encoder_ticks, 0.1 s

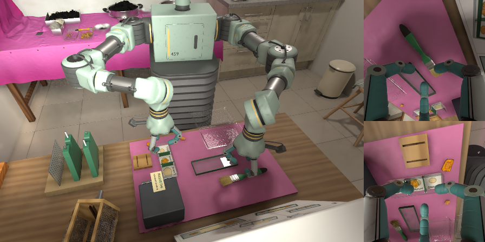R joints 90 31 -92 99 -125 107 66, 505 -132 77, 0 0 -100, -86 52 -1, 46, tips 0 -31 132, 27 15 132, -27 15 132. L joints 93 17 -99 58 -116 104 14, 628 137 80, -2 2 -100, 100 9 -2, 42, tips 0 29 133, 24 -15 132, -25 -15 132. Torso joints 302. Base. Camera 1051 -126 688, -73 9 -67, 12 99 1
3071,2400,1005,3180,626,3265,2794,46,0,-31,132,27,15,132,-27,15,132,3107,2237,924,2711,725,3232,2204,42,0,29,133,24,-15,132,-25,-15,132,302,0,0,2048

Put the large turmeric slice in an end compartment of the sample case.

3087,2440,995,3254,643,3259,2711,46,0,-31,132,27,15,132,-27,15,132,3106,2237,924,2710,725,3232,2204,42,0,29,132,24,-14,132,-25,-15,132,302,0,0,2048
